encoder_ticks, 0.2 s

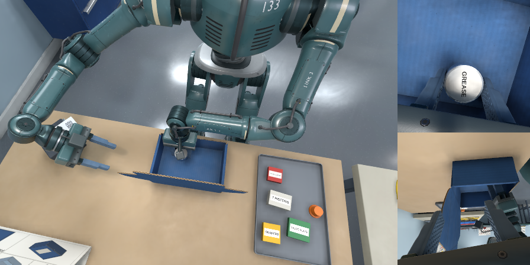R joints 34 56 -23 78 109 -93 88, 465 -322 172, -1 77 -64, -99 -12 -13, 60. L joints 63 -8 -97 81 52 -85 94, 370 -127 25, 20 1 -98, 1 -100 -1, 50. Torso joints 418. Base. Camera 599 -21 757, -41 -7 -91, -18 98 1
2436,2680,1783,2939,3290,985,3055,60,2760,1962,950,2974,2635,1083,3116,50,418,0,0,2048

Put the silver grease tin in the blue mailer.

2436,2679,1783,2939,3289,985,3055,60,2758,1963,948,2975,2632,1085,3117,46,418,0,0,2048
